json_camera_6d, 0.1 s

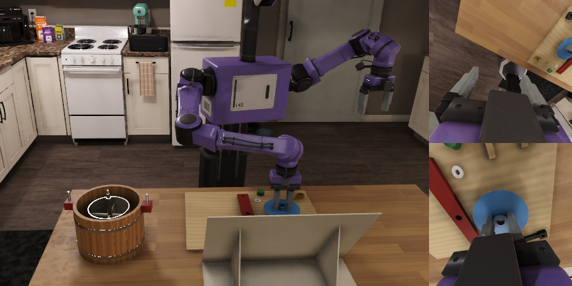R 228 208 1376, -2 91 41, 100 3 0, 31. L 561 -122 1448, -3 91 41, -93 13 -35, 94. Base. Camera 1695, 3 -91 -41
{"right": {"position": [0.228, 0.208, 1.376], "rotation": [0.008, -0.407, 0.914, 1.000, 0.025, 0.002], "gripper": 0.031}, "left": {"position": [0.561, -0.122, 1.448], "rotation": [0.368, 0.397, -0.841, -0.929, 0.126, -0.348], "gripper": 0.094}, "base": [0.000, 0.000, 0.000]}

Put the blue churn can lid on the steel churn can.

{"right": {"position": [0.154, 0.185, 1.343], "rotation": [0.011, -0.413, 0.911, 1.000, 0.029, 0.002], "gripper": 0.025}, "left": {"position": [0.560, -0.122, 1.447], "rotation": [0.368, 0.395, -0.842, -0.929, 0.126, -0.347], "gripper": 0.094}, "base": [0.000, 0.000, 0.000]}
